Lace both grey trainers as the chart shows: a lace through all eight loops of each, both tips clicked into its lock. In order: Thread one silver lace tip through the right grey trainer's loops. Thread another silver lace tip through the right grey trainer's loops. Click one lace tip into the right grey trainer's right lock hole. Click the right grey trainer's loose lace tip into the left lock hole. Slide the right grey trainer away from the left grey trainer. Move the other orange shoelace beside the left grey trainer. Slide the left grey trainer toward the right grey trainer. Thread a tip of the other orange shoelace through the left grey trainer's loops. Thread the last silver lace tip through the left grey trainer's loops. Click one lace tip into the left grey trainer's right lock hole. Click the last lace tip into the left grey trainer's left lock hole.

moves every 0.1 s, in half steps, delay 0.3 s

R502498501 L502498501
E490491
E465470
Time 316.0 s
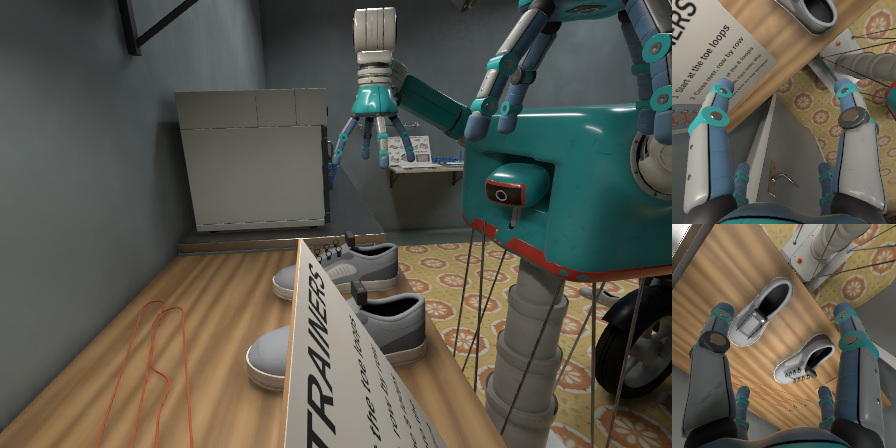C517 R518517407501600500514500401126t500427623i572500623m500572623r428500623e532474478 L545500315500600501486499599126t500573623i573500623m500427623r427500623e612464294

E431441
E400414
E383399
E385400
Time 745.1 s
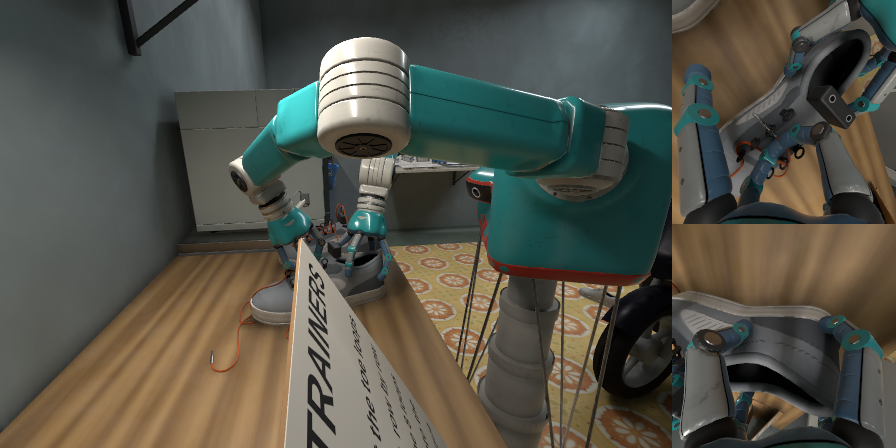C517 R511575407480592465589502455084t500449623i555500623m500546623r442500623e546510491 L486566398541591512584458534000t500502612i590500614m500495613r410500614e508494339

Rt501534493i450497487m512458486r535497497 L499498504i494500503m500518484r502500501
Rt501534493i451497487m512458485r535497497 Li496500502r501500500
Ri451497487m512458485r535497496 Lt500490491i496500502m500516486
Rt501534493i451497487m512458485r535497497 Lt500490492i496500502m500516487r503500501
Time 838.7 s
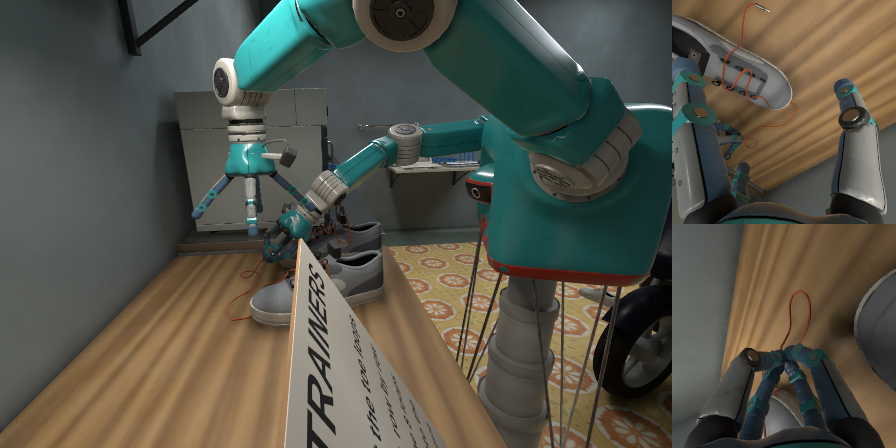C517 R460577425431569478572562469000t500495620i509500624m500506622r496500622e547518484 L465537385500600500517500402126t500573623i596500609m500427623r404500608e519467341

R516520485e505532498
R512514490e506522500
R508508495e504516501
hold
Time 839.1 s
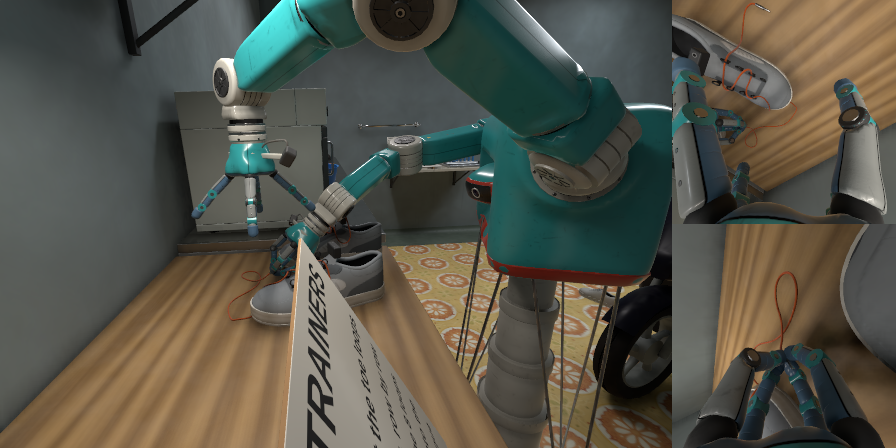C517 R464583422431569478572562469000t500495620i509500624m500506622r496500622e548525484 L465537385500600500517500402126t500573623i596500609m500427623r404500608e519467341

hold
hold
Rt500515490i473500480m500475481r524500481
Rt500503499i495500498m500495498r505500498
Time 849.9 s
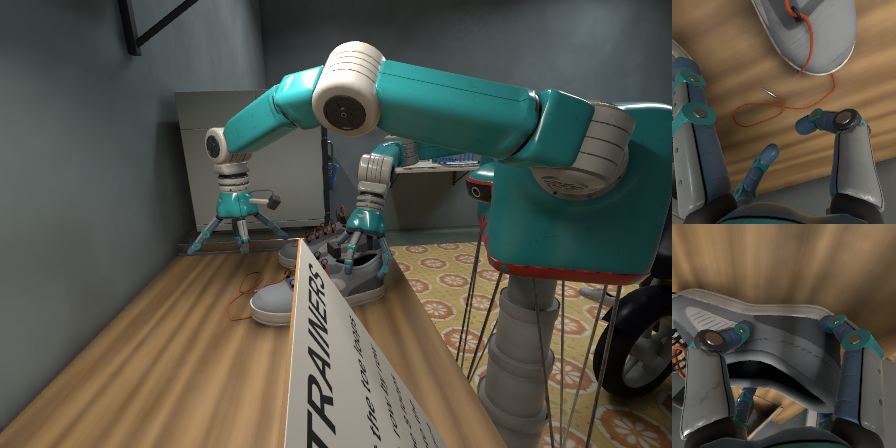C517 R510575407480591463590502457084t500450623i556500623m500547623r444500623e547520494 L449562410500600500545500411027t500524611i596500609m500484611r404500608e506489370

Rm502455484 L500532513501494503500t500500499m500501499
Rm502455484 L500530513501494503500t500498498i499500501m500505497r502500502
Rm502455484 L502522507500496500500t500498500i500500499m500501500r500500501
Rm502455484 L501514504500496500500t500498499i499500500m500503499r501500501
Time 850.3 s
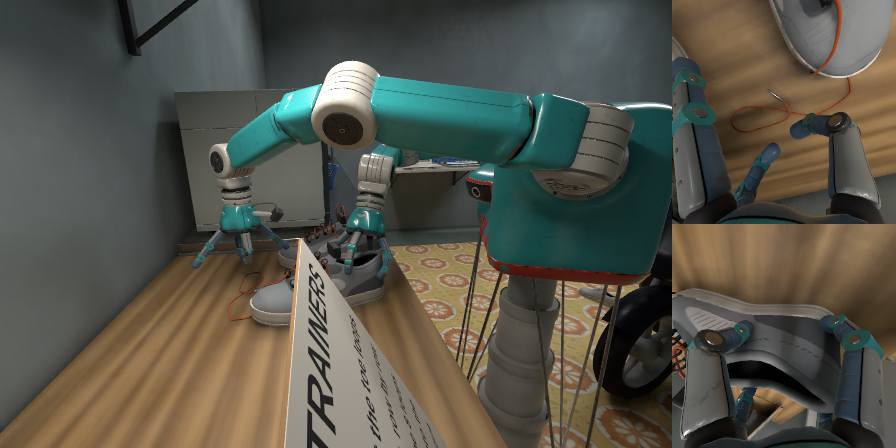C517 R510575407480591463590502457084t500450623i556500623m500547623r444500623e547520494 L449571413500600500551500414019t500517611i596500609m500485611r404500608e505495374

Rm503455484 Lt500495498i497500503m500506497r503500502
Rm503455484 Lt500499501i501500499m500498501r499500499
Rm503455484
Rm503455484 Lr497500497
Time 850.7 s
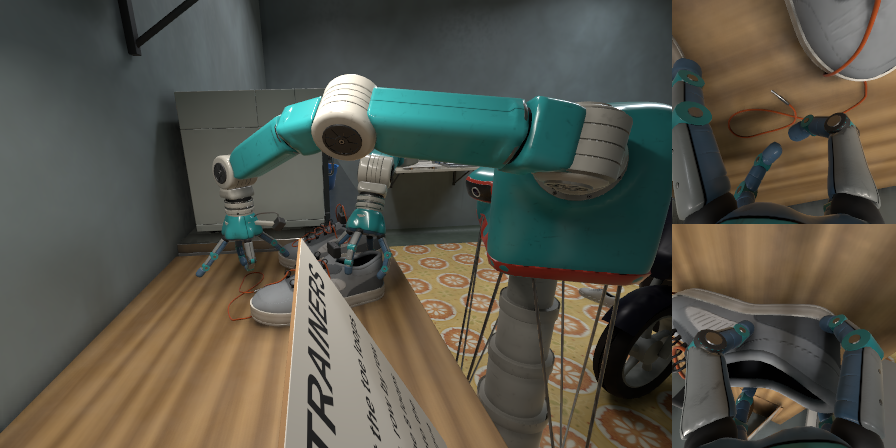C517 R510575407480591463590502457084t500450623i556500623m500547623r444500624e547520494 L448574415500600500553500415012t500514610i595500609m500489609r406500611e505498376

Rm503455484 Lr497500497
Rm503455484 Li502500498
Rm503455484 L504502499i502500498r498500498
Rm503455484 L508512496i502500498
Rm503455484 L513528492i502500498
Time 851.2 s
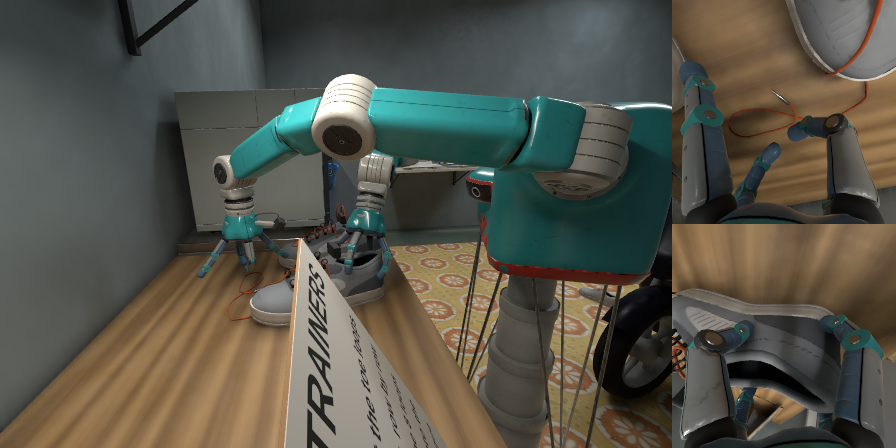C517 R510575407480591463590502457084t500450623i556500623m500547623r444500624e547520494 L448574415500600500553500415015t500514611i593500612m500486611r406500611e505498376

Rm503455484 L520544490i502500498r498500498
Rm503455484 L520550490
Rm503455484 L515548493r498500498
Rm504455484 L510536495i504500497r498500498
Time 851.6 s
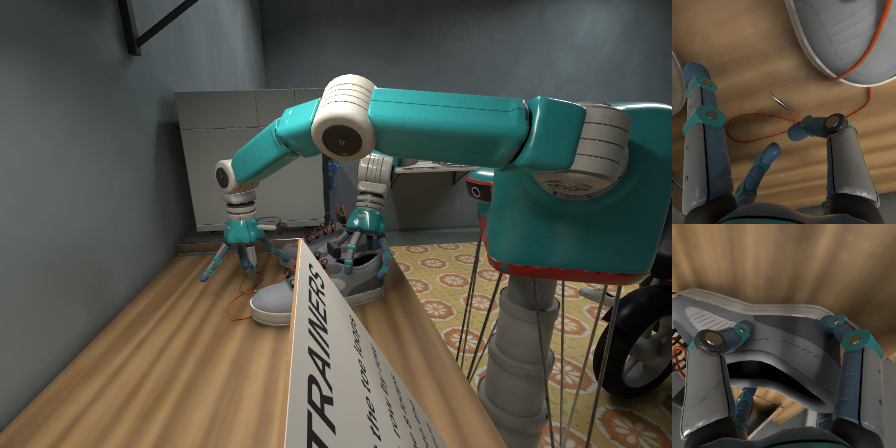C517 R510575407480591463590502457084t500450623i556500623m500547623r444500624e547520494 L450578414500600500553500415016t500514611i591500613m500486611r407500612e505498375

Rm504455484 L507522498r498500498
Rm504455484r547500489 L503510499r498500498
Rm504455484 Li503500498r496500497
Rm504455484 Li502500498
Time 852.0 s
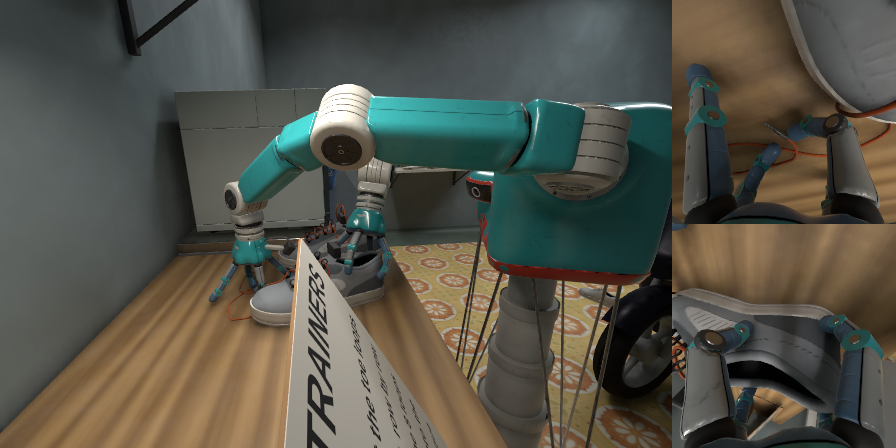C517 R510575407480591463590502457084t500450623i556500623m500547623r444500624e547520494 L453588413500600500553500415016t500515611i590500614m500486611r409500613e504501374

Ri449500488m504455484 Li502500498r496500496
Rm504455484 Li503500497r496500496
Rm504455484 Lt500496501i502500498m500504501
Rm504455484 Lr497500497
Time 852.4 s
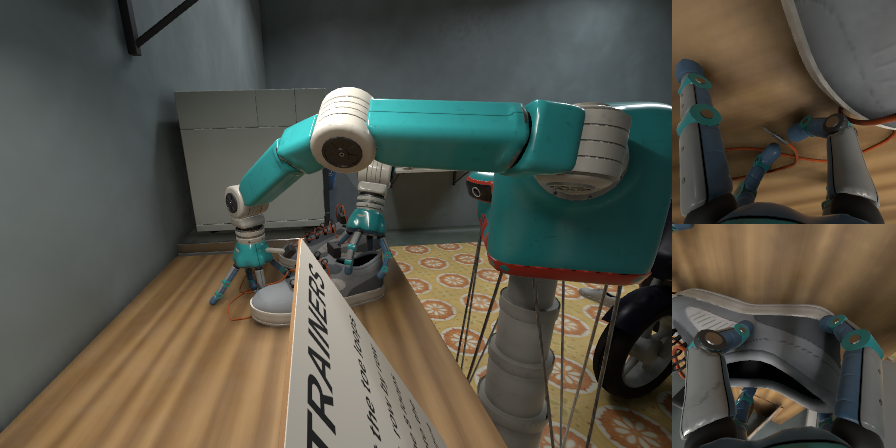C517 R510575407480591463590502457084t500450623i556500623m500547623r444500623e547520494 L453589412499600500553500415015t500514611i594500610m500486611r407500612e504502374

Rm504455484 Lt500496500m500504500
Rm504455484 Lt500496500m500505500
Rm504455484 Lt500495500
Rm504455484 Lm500504501
Rm504455484r546500490 Lt500501500m500500501
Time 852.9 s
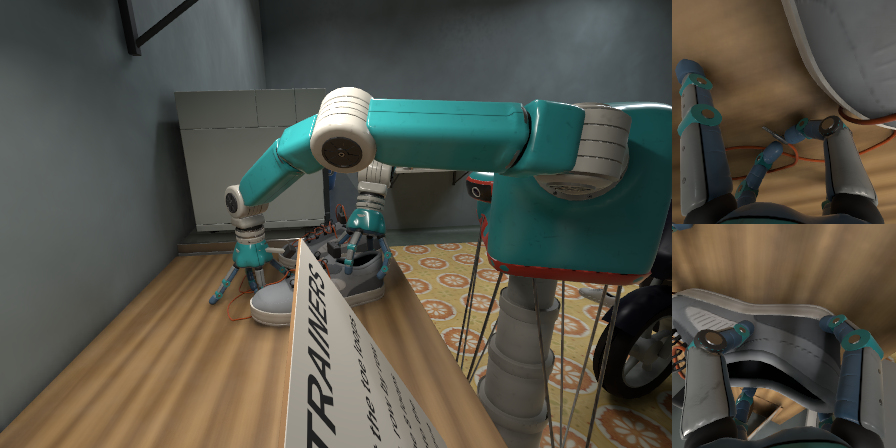C517 R510575407480591463590502457084t500450623i556500623m500547623r444500623e547520494 L453589413499600500553500415007t500510611i594500610m500490611r407500612e504502374

Rm504455484 Lt500497498i501500499m500506497r497500498
Ri449500487m504455484 L503502499m500506496r498500498
Rm504455484 L503496499i499500500r499500499
Rm504455484 L503490499r501500500
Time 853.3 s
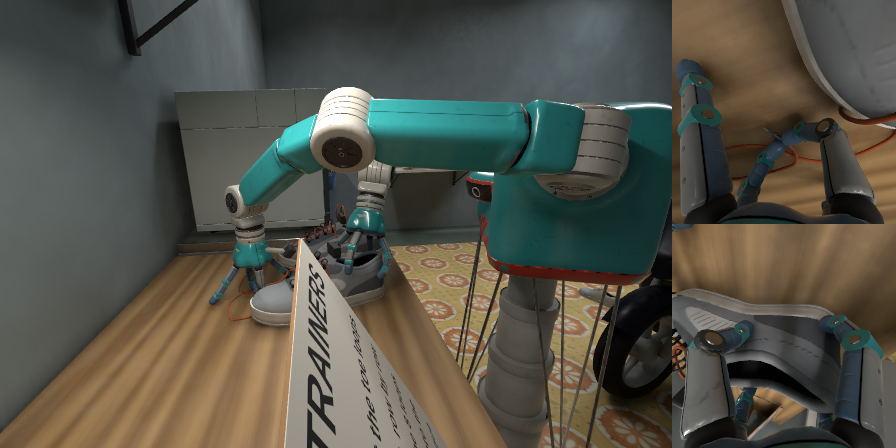C517 R510575407480591464590502457084t500450623i556500623m500547623r444500623e547520494 L453589413499600500553501415002t500507611i594500610m500492611r407500612e504502374

Rm504455484 L503484499t500496498r503500502
Rm504455484 L500476500t500496497i501500499m500506496r503500503
Rm504455484 L500470500t500495497i502500499m500507495
Rm504455484 L500466500t500495496m500508494r503500502
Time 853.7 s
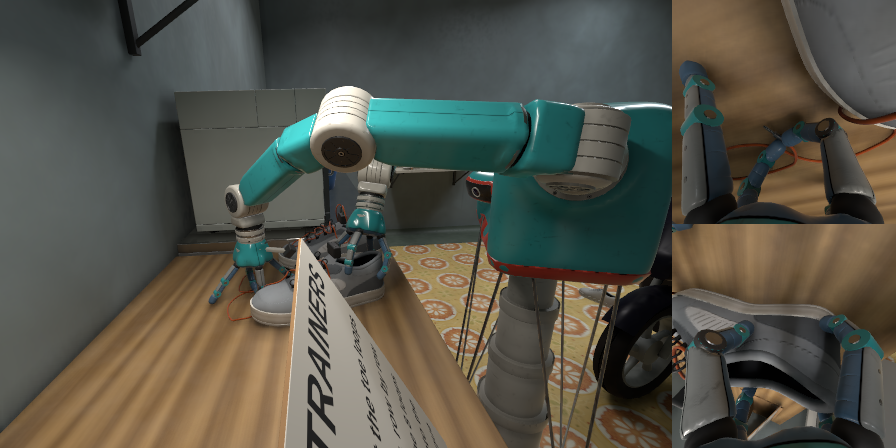C517 R510575407480591464590502457084t500450623i556500623m500547623r444500623e547520494 L453588413500600500553500415000t500506611i592500612m500493611r407500611e504502373

Rm504455484 L501464498t500494496i501500499m500509494r501500500
Rm505455484 L503470499t500494495m500510493
Rm505455484 L502484501t500493495i498500501m500511492r502500501
Ri448500487m505455484 Lt500493494i497500502m500512491r503500502
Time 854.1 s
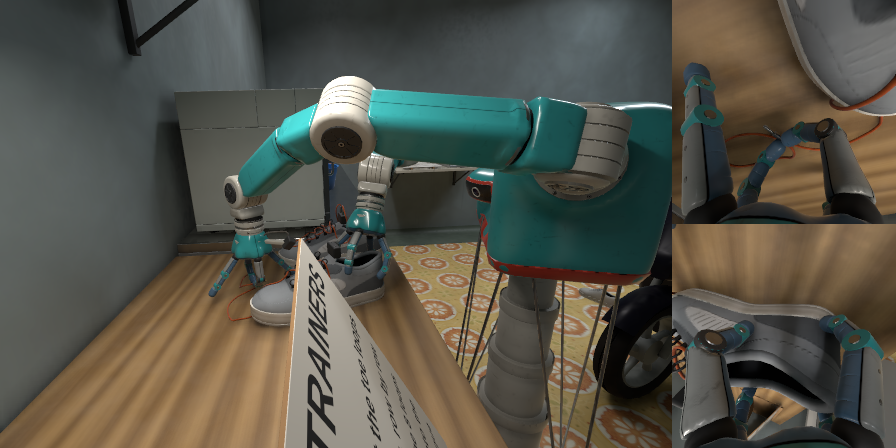C517 R510575407480591464590502457084t500450623i556500623m500547623r444500623e547520494 L453583413500600500553500415000t500506611i591500613m500493611r410500613e505498373

Rm505455484 Lt500492494i496500502m500513490
Rm505455484 Lt500492493i496500503r502500502
Rm505455484 L503492499t500491493m500514489r502500502
Rm505455484r545500490 L503482499504504501500t500491492i498500502m500515488r503500502
